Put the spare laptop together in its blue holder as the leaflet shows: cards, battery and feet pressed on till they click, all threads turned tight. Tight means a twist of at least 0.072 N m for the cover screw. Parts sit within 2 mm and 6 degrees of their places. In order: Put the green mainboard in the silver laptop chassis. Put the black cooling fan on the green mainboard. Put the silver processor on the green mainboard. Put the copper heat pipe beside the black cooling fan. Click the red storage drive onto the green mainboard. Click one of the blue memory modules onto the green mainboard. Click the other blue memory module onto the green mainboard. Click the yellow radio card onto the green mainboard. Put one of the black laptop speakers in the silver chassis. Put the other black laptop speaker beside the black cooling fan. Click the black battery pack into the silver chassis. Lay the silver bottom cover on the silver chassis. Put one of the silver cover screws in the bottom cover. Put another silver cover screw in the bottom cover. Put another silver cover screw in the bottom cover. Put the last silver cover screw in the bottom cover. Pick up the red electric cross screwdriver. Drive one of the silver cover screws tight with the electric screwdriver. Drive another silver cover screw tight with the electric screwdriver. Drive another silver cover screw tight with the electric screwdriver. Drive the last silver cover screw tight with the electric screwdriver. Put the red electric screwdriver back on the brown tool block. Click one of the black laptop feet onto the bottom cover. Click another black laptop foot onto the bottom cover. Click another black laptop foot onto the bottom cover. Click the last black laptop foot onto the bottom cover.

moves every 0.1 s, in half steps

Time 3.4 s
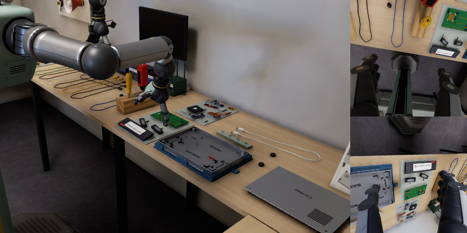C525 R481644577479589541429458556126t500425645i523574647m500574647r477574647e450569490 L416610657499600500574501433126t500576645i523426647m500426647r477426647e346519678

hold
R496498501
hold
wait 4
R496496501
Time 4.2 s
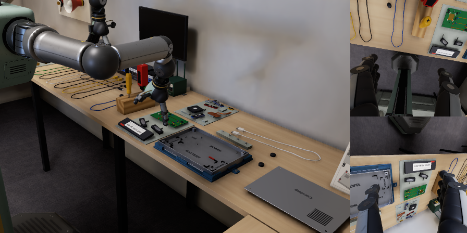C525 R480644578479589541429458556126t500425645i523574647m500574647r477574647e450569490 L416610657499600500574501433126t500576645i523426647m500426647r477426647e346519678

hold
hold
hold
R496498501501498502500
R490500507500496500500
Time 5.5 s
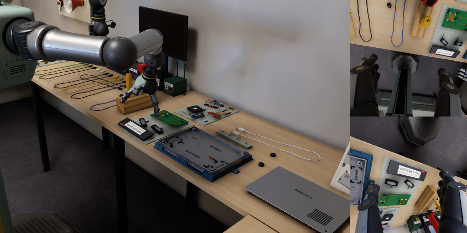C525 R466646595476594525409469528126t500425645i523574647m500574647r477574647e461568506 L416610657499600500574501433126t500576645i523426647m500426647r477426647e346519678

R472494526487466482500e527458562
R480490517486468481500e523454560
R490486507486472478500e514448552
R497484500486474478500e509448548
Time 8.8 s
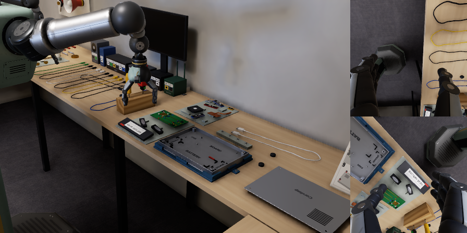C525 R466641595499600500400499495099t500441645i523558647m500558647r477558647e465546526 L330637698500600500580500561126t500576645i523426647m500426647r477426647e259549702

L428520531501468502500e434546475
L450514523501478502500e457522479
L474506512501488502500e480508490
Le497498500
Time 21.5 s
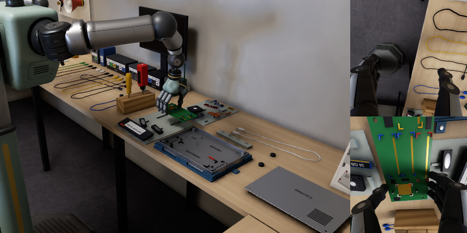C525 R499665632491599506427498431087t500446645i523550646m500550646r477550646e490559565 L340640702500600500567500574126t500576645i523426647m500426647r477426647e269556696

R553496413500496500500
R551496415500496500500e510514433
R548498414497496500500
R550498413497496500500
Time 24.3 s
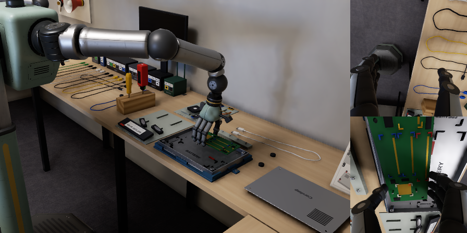C525 R536670574491599504434497425087t500446645i523550646m500550646r477550646e490567528 L340640702500600500567500574126t500576645i523426647m500426647r477426647e269557696

R506520498503498500500
R504520499
R501514502
R498510501
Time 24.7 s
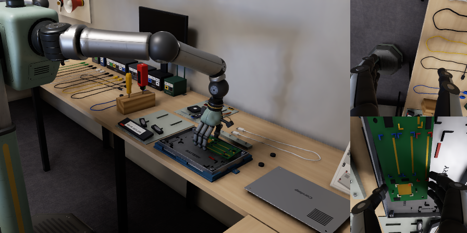C525 R537675574490599505434497425087t500446645i523550646m500550646r477550646e491569530 L340640702499600500567500574126t500576645i523426647m500426647r477426647e269557696

R497506500
R497502500
R499500498
hold
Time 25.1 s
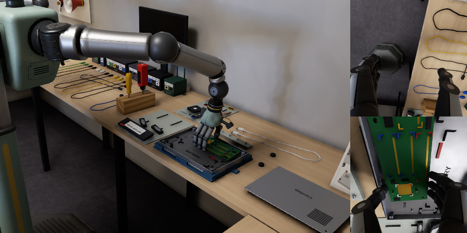C525 R537676574490599505434498425087t500446645i523550646m500550646r477550646e491569530 L340640702500600500567500574126t500576645i523426647m500426647r477426647e269557696

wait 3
R499498498
R499500498502502499500
R499502498
R499502498
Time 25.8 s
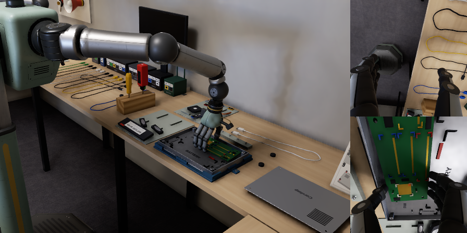C525 R537677574490599506434498425087t500446645i523550646m500550646r477550646e491570530 L340640702500600500567500574126t500576645i523426647m500426647r477426647e269557696

R498502501
R497502500
hold
R499498498i500494500
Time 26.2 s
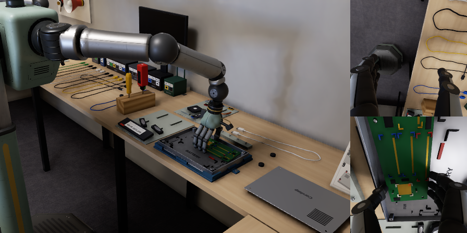C525 R537677574490599506434498425087t500446645i523550646m500550646r477550646e491570530 L340640702500600500567500574126t500576645i523426647m500426647r477426647e269557696

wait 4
R496498498t500508500i500497500m500495500r500495500
R495498496t500499500i500500501m500500501r500500501
Ri500501500m500501500r500501500
Ri500501500m500501500r500501500
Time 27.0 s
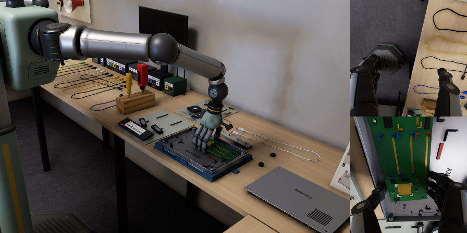C525 R537677574491599506434498425090t500444644i523551647m500551647r477551647e491570530 L340640702500600500567500574126t500576645i523426647m500426647r477426647e269557696

Rt500499500i500501500m500501500r500501500
Ri500502500m500502500r500501500
Rt500497500i500504500m500503500r500503500
hold
R498498497t500499500i500502500r500503500
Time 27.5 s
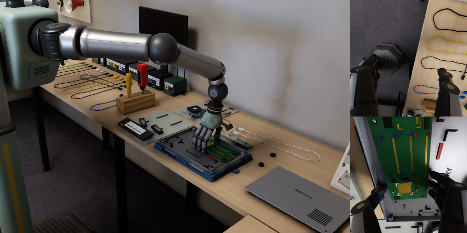C525 R537677574491599506434498425094t500442645i523554647m500554647r477553647e491570529 L340640702500600500567500574126t500576645i523426647m500426647r477426647e269557696

R496496495504500492500t500501500
R495494496507500482500r500501500
R494492495510500480500i500499500
R494492495510500480500
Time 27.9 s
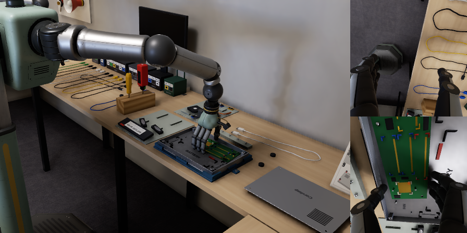C525 R537676573500599510434508425094t500443644i523555647m500554647r477555647e488570520 L340640702500600500567500574126t500576645i523426647m500426647r477426647e269557696

R494494495510502480500
R496494498510502480500
R498498501
R504500505
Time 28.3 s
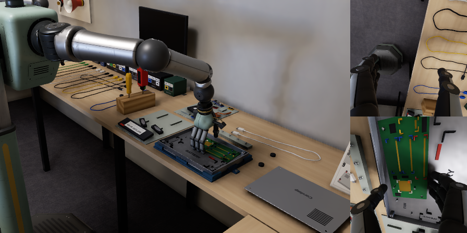C525 R536675573513598516435520427094t500443644i523555646m500555647r477555647e485570510 L340640702500600500567500574126t500576645i523426647m500426647r477426647e269557696

R504502505502502499500i500499500
R502502503502504499500
R500502503
R501502504502504499500
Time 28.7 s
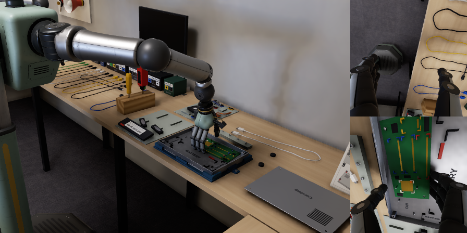C525 R537675574513598516434521428095t500443644i523555646m500555646r477555646e485570511 L340640702500600500567500574126t500576645i523426647m500426647r477426647e269557696

R501502504502506499500r500499500
R501502504
R501502504500504500500
R501500504502506499500
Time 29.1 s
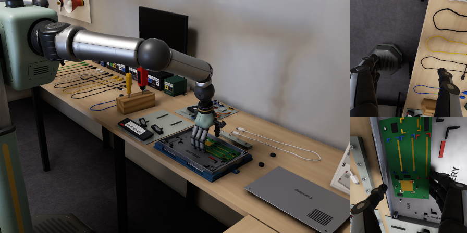C525 R537675575514598515432521430095t500443644i523555646m500556646r477555646e486570512 L340640702500600500567500574126t500576645i523426647m500426647r477426647e269557696

R501500504502506499500m500498500r500499500
R501500504
R501500504503504500500
R501500504502506499500m500499501r500498501
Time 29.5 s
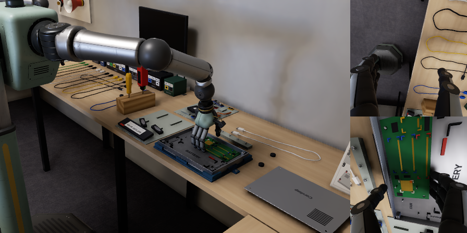C525 R538675576514598515429521432094t500443644i523555646m500554646r477555646e486570513 L340640702500600500567500574126t500576645i523426647m500426647r477426647e269557696

R502500503500506500500r500499500
R501500504m500500501
hold
Rm500499500
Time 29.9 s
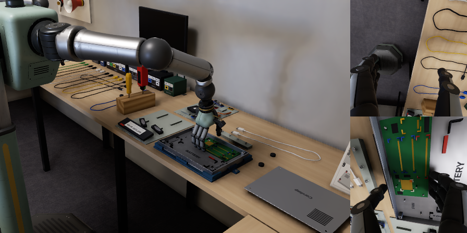C525 R538675577514598515427520434095t500443644i523554646m500555647r477554646e486570514 L340640702500600500567500574126t500576645i523426647m500426647r477426647e269557696

R496502495r500501500
R495500494
R495496494497500502500
R498490497493500508500
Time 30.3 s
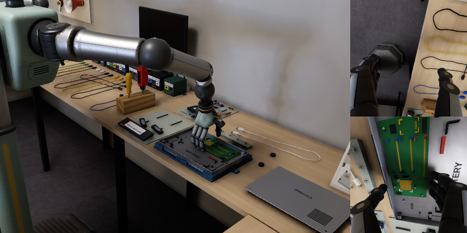C525 R538675576513598514427519434093t500443644i523554646m500554647r477554646e486570514 L340640702500600500567500574126t500576645i523426647m500426647r477426647e269557696

R504480505488500514500m500501500
R506472508485500516500t500501500
R507468510486500515500
R506472505488500511500
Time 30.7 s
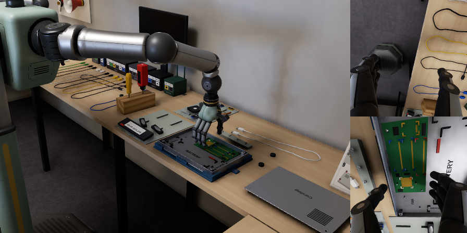C525 R539670577503600504426505433094t500443644i523554646m500554647r477555646e490568525 L340640702499600500567500574126t500576645i523426647m500426647r477426647e269557696

R502482503
R500492500498500501500
R499498498
hold
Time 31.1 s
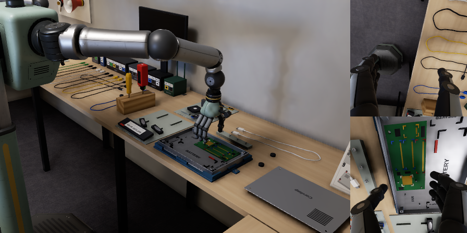C525 R540668577500600502426501433093t500443644i523554646m500554647r477555646e491567529 L340640702500600500567500574126t500576645i523426647m500426647r477426647e269557696

hold
hold
Rt500499501i500503500m500501500r500503500
Rt500494502i500511499m500506501r500512499
Rt500488502i500533493m500513501r500532493
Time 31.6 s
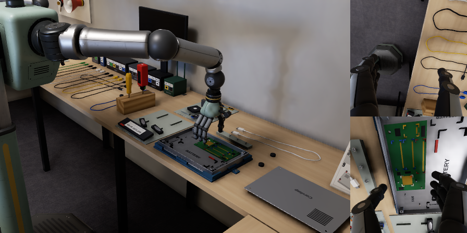C525 R540668577500600502426501433100t500440646i523560646m500558647r477561646e491567529 L340640702500600500567500574126t500576645i523426647m500426647r477426647e269557696

Rt500486501i500536489m500517500r500536489
Rt500487499i500534486m500513499r500533486
Rt500491499i500519489r500519489
hold
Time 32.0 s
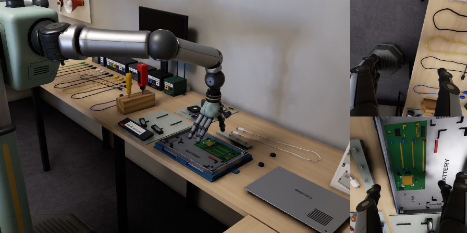C525 R540668577500600502426501433126t500426646i523599632m500573647r477598633e491567529 L340640702500600500567500574126t500576645i523426647m500426647r477426647e269557696

Ri500504496m500501500r500506495
Ri500503498r500504497
R499492498t500503500i500505495m500496500
R499484498t500507500m500492500
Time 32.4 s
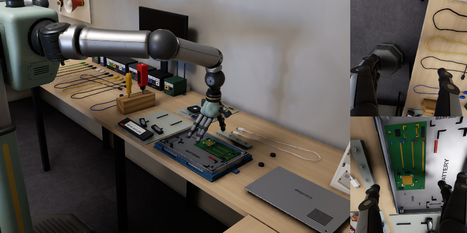C525 R540667577500600502426501433126t500426646i523600631m500571647r477603629e490567529 L340640702500600500567500574126t500576645i523426647m500426647r477426647e269557696

R497484500t500510500i500503497m500490500
Rt500510499m500490499
Rt500509499m500490499
Rt500508499m500489500
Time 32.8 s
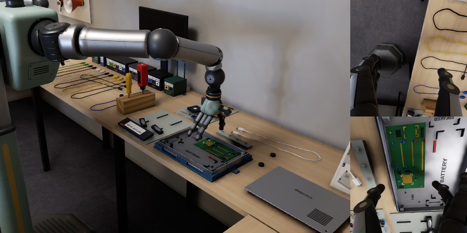C525 R540666577500600502426501433103t500438645i523603629m500558646r477603629e490566528 L340640702500600500567500574126t500576645i523426647m500426647r477426647e269557696

R499498498t500507499m500489500
Rt500506500m500489500
Rt500507500m500488500
Rt500508500m500488500
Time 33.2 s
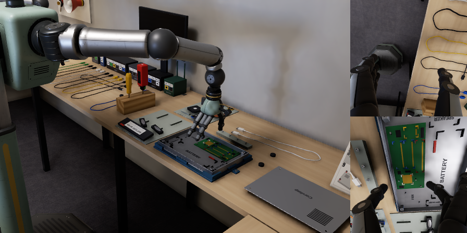C525 R540666577500600502426501433086t500443645i523603629m500547646r477603629e490566528 L340640702500600500567500574126t500576645i523426647m500426647r477426647e269557696

Rt500509500m500489500
Rt500509500m500495500
Rt500509500m500495500
Rt500509500 B504502500
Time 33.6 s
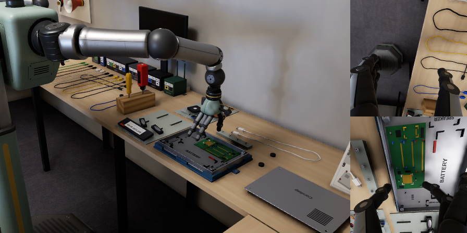C525 R540666577500600502426501433066t500454645i523603629m500537646r477603629e490566528 L340640702500600500567500574126t500576645i523426647m500426647r477426647e269557696

Rt500509500m500498500 B514507500
Rt500502500m500493500 B528515500
Rt500514498i500496503m500475494r500497502 B538521500
Rt500502500i500500501m500501500r500499500 B542523500
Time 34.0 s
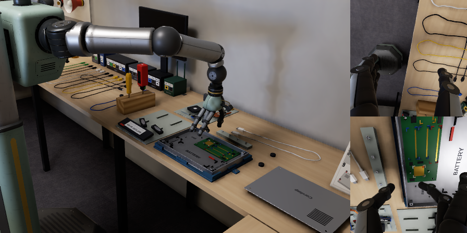C525 R542666588500600502426502433052t500460645i523602629m500529646r477602630e493566540 L343640713500600500568500574126t500576645i523426647m500426647r477426647e272556708

Rt500503499m500503500 B540522500
Rt500499500m500514502r500502498 B530516500
Rm500507501 B516508500
Rr500501500
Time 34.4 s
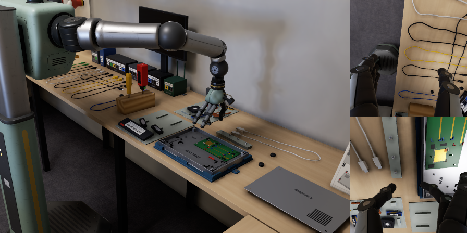C525 R546666605500600501426501433054t500463644i523602629m500535646r477602629e497566554 L346641729500600499567501574126t500576645i523426647m500426647r477426647e275557722

hold
hold
hold
hold
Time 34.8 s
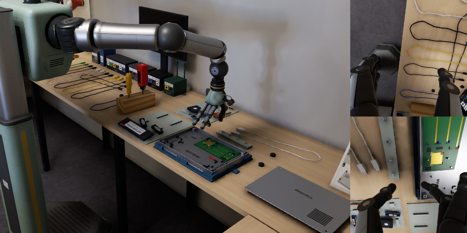C525 R546666603500600502426501433055t500463644i523602629m500535647r477603629e497566554 L346640727500600500567500574126t500576645i523426647m500426647r477426647e275557722

hold
hold
hold
hold
